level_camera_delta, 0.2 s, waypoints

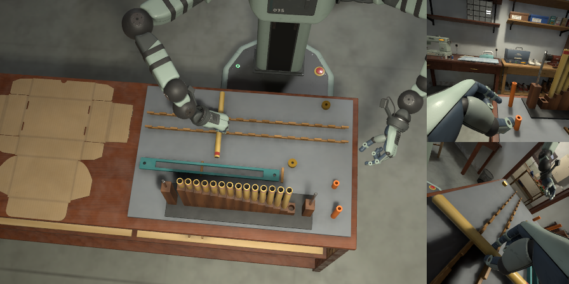R -62 1626 629, 0 100 1, 99 0 -10, 6, tips 13 25 104, 13 51 105, 6 36 60, -9 34 54. L 374 1518 487, -80 54 -25, -24 10 97, 20, tips 13 -17 104, 13 -62 105, 5 -37 62, -9 -34 55. Base. Camera 1664, -5 94 33, 100 5 0

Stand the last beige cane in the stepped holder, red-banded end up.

R504478495497500502494t501509497i501491497m500500497r500500498 L500500500500500500501t500500500m500500500r500500500
